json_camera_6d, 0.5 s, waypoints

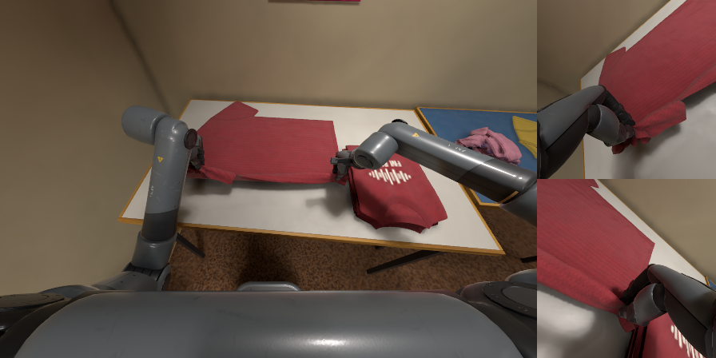R 255 -15 665, -2 67 74, 9 -74 67, 0, tips 16 36 124, 24 52 125, 6 51 125, -13 48 121. L -227 -52 585, -1 69 73, -7 73 -68, 0, tips 16 -37 124, 24 -51 125, 6 -50 125, -13 -48 121. Base. Head 0 55. Camera 594, 0 -57 -82
{"right": {"position": [0.255, -0.015, 0.665], "rotation": [-0.996, -0.076, 0.047, 0.088, -0.736, 0.672], "gripper": 0.000, "thumb": [0.016, 0.036, 0.124], "index": [0.024, 0.052, 0.125], "middle": [0.006, 0.051, 0.125], "ring": [-0.013, 0.048, 0.121]}, "left": {"position": [-0.227, -0.052, 0.585], "rotation": [0.998, 0.054, -0.043, -0.069, 0.726, -0.684], "gripper": 0.000, "thumb": [0.016, -0.037, 0.124], "index": [0.024, -0.051, 0.125], "middle": [0.006, -0.050, 0.125], "ring": [-0.013, -0.048, 0.121]}, "base": [0.000, 0.000, 0.000], "head": [-0.001, 0.960]}

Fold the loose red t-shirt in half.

{"right": {"position": [0.257, -0.023, 0.666], "rotation": [-0.996, -0.075, 0.049, 0.088, -0.724, 0.685], "gripper": 0.000, "thumb": [0.021, 0.071, 0.107], "index": [0.023, 0.033, 0.115], "middle": [0.006, 0.040, 0.119], "ring": [-0.013, 0.048, 0.120]}, "left": {"position": [-0.224, -0.077, 0.590], "rotation": [0.998, 0.052, -0.042, -0.067, 0.717, -0.694], "gripper": 0.000, "thumb": [0.021, -0.072, 0.106], "index": [0.022, -0.030, 0.114], "middle": [0.006, -0.038, 0.118], "ring": [-0.012, -0.048, 0.121]}, "base": [0.000, 0.000, 0.000], "head": [-0.001, 0.959]}
